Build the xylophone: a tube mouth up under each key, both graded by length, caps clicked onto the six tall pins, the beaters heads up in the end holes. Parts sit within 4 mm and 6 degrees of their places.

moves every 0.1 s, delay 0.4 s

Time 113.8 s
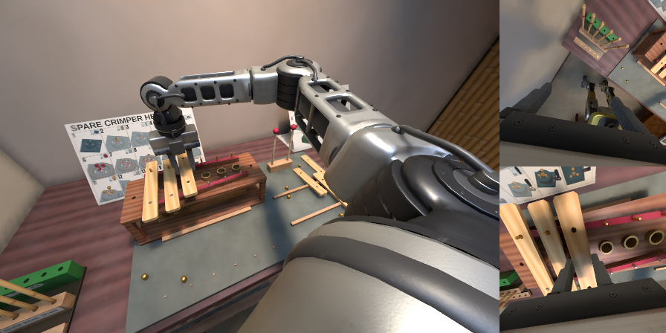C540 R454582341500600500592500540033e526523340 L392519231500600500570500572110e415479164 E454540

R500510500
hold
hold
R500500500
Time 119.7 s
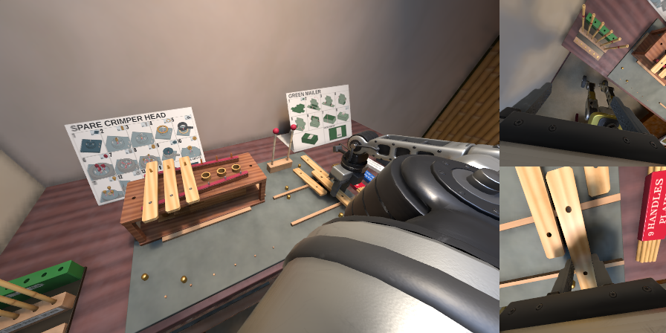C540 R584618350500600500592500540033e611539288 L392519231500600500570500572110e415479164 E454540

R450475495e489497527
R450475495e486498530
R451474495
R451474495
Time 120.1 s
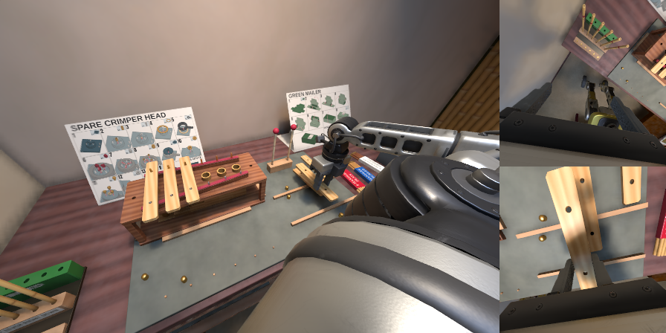C540 R565607348500600500592500540033e609538293 L392519231500600500570500572110e415479164 E454540

R451475495
R450476495
R449477495
R449479495
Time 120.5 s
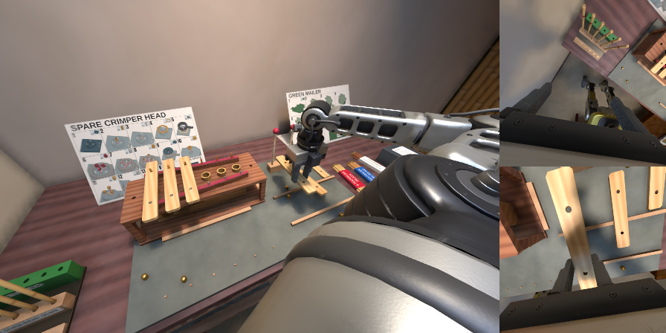C540 R543596346500600500592500540033e603536306 L392519231500600500570500572110e415479164 E454540

R449480495
R448482494e454483529
R447485494e453482525
R446490495
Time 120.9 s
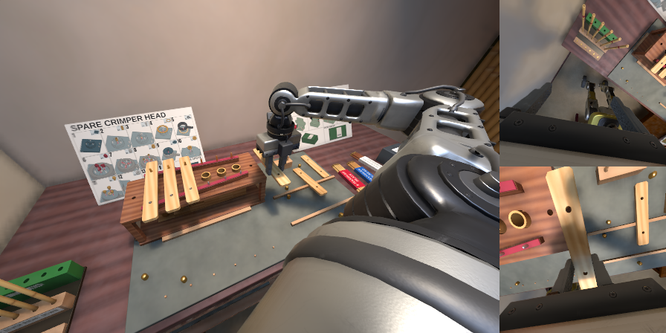C540 R519585344500600500592500540033e590532322 L392519231500600500570500572110e415479164 E454540

R445494495
R445497494
R448501495
R462510496
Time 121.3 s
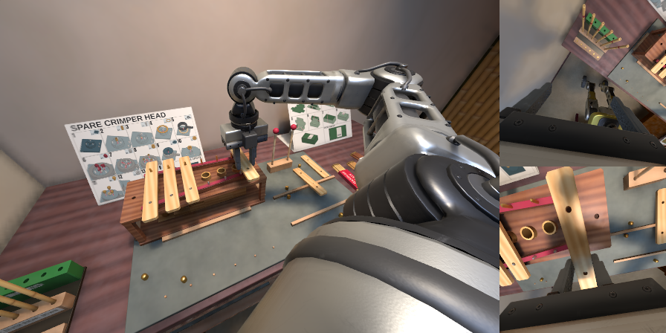C540 R496577341500600500592500540033e571525335 L392518231500600500570500572110e415478164 E454540

R479517498
R492513500
hold
hold
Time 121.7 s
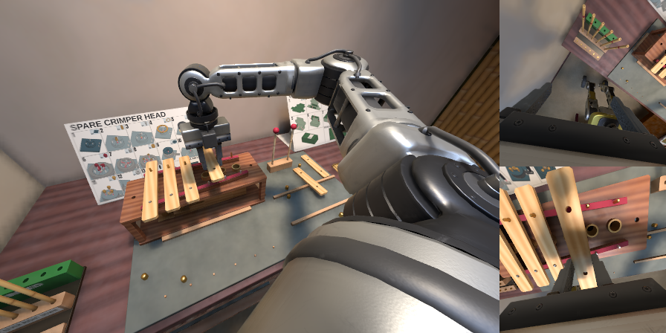C540 R473577339500600500592500540033e548520341 L392518231500600500570500572110e415478164 E454540

hold
hold
R501502500
R501504500
R501507500500500499500
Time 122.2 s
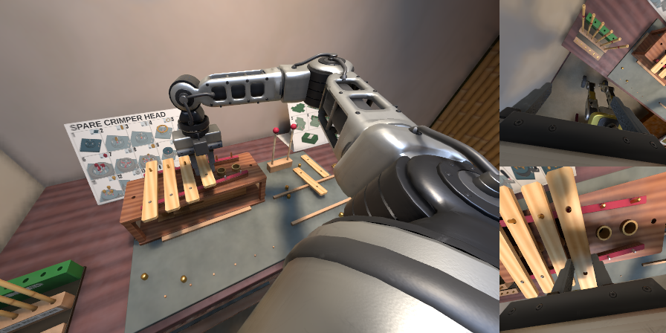C540 R470581338500600500592500540033e542522342 L392518231500600500570500572110e415478164 E454540

R500508500
R500510500
R500511500
R500510500
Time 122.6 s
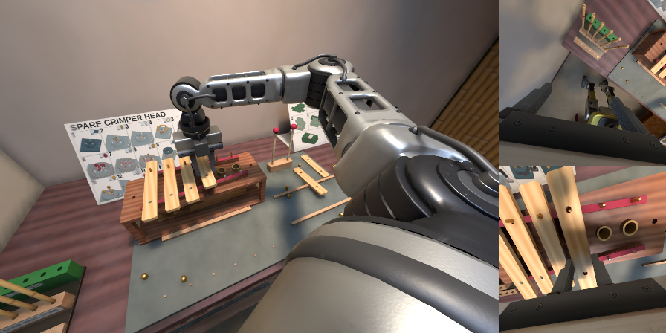C540 R470582338500600500592500540033e542522341 L392518231500600500570500572110e415478164 E454540

R500509500
hold
R500502500
hold
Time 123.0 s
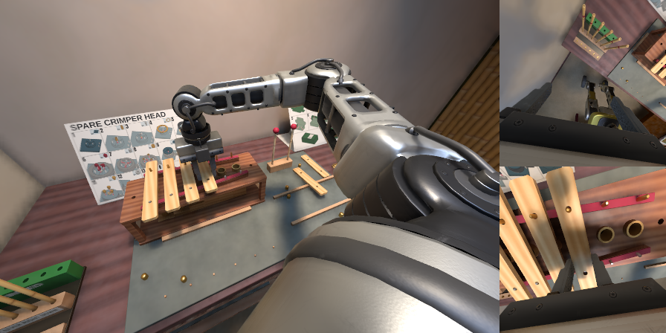C540 R470586338501600500592499540033e541524342 L392518231500600500570500572110e415478164 E454540

hold
R500500500500500500510
R500500500500500500509
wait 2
R501493500
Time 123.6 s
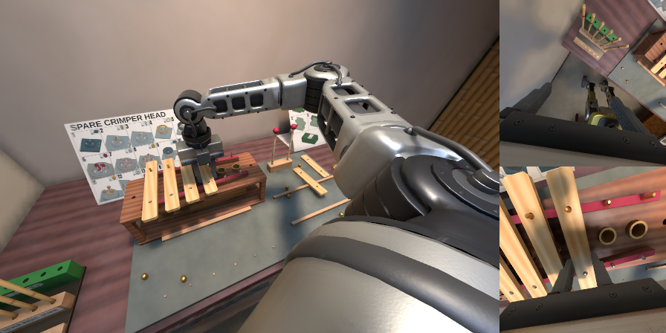C540 R470588338501600500592500540033e541525342 L392518231500600500570500572110e415478164 E454540

R503480499
R514473499e515488498
R531476498499500500500e532490496
R545486498499500500514
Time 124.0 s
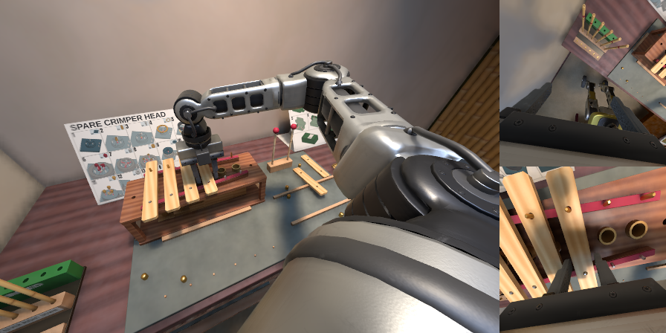C540 R470588338501600500592499540042e541525342 L392518231500600500570500572110e415478164 E454540

R552498500498500499500
R553506504
R552510508498500499500
R551513510
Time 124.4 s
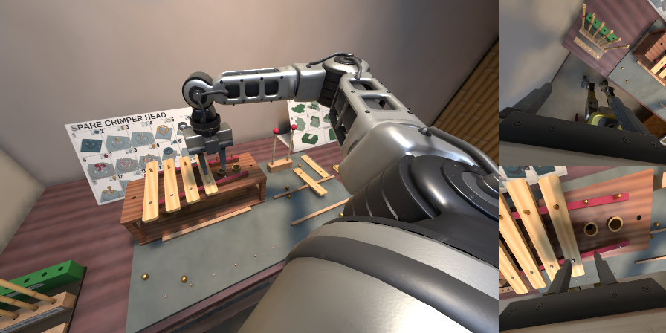C540 R477579338500600500592500540042e549522341 L392519231500600500570500572110e415479164 E454540

R550515513498500499500
R549517515
R547518517498500499500
R546520518
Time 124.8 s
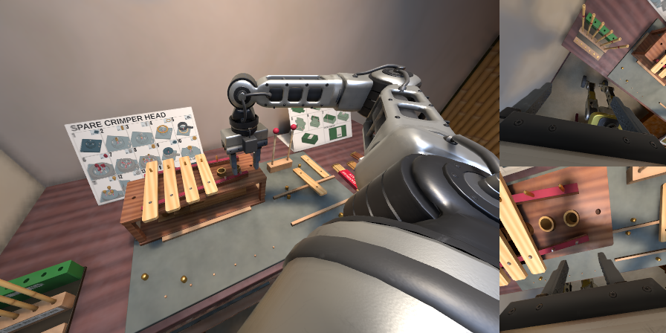C540 R499581340501600497592500540056e571526335 L392519231500600500570500572110e415479164 E454540

R545521520499500499500
R545522521499500499500
R544522522498500499500
R544521522e510505486
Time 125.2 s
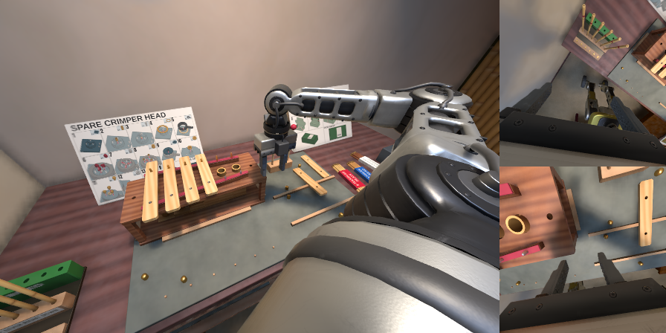C540 R523589347502600494592501540056e587532324 L392519231500600500570500572110e415479164 E454540

R544521521499500499500
R544522521
R543523521499500499500
R535523517
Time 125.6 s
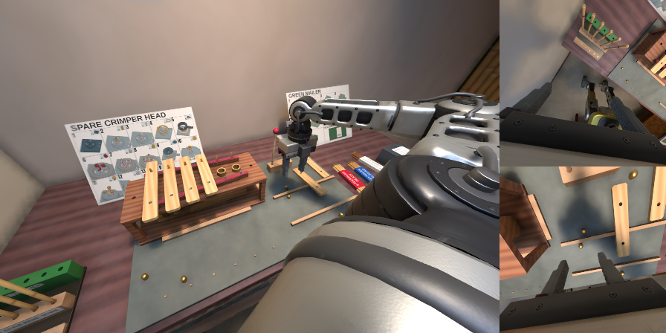C540 R542598356503600492592501540056e596533316 L392519231500600500570500572110e415479164 E454540

R521524511
R509519505
R502509501
hold
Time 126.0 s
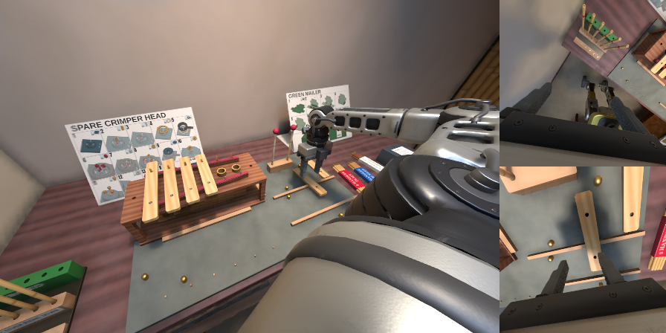C540 R561608365504599490592501539056e598535313 L392519231500600500570500572110e415479164 E454540

R500500500
hold
R500505500500501500500
R499514500
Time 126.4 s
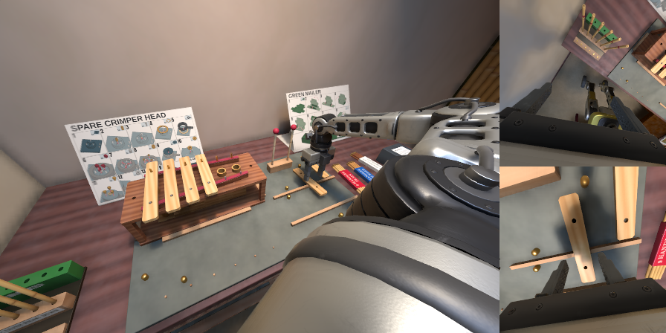C540 R565615367504599490592501540056e597534314 L392519231500600500570500572110e415479164 E454540

R499519500
R500517500
R500511500
R500505500
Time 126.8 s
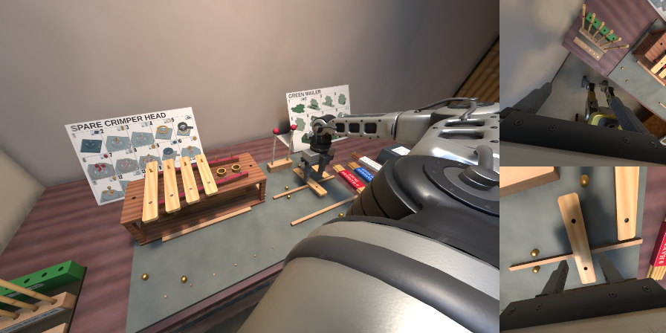C540 R565616367504599490592500539056e597534315 L392519231500600500570500572110e415479164 E454540

R500501500
hold
R500500500500500500460
R500500500500500500460
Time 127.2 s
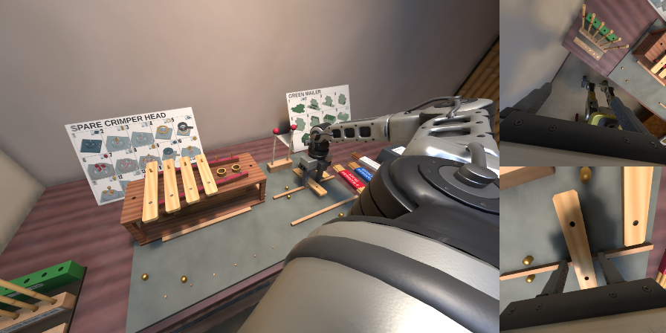C540 R565623367504599490592500539056e595534317 L392519231500600500570500572110e415479164 E454540

R500500500500500500460
hold
hold
hold
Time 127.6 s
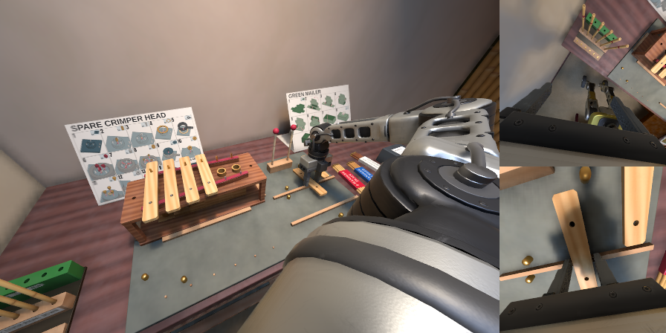C540 R565623367504599490592500539041e595534317 L392519231500600500570500572110e415479164 E454540

R496490499
R490480496
R478473490e506503492
R466471485500500501500
R460469483501500501500
R458469482501500500500
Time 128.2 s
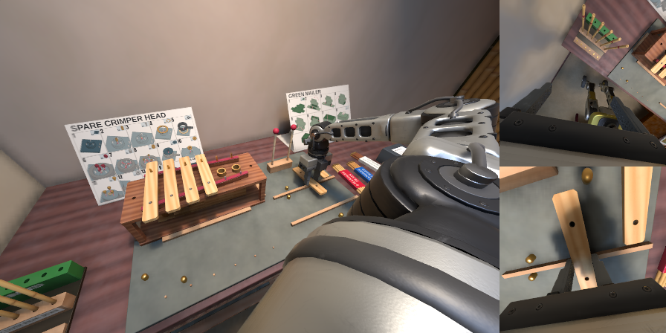C540 R564620366504599490592500539033e595534317 L392519231500600500570500572110e415479164 E454540

R458469481501500500500
R458470482501500501500
R457470482502500501500
R457470483
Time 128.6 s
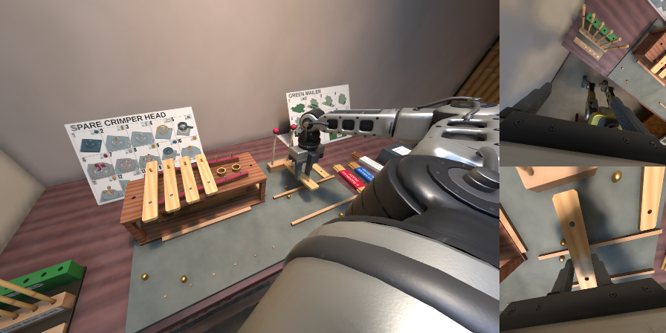C540 R549607360503600492592500539033e597534315 L392518231500600500570500572110e415479164 E454540

R456471484501500501500
R455472485501499501500
R454474486502499501500e470489522
R452476489502500501500e465485523
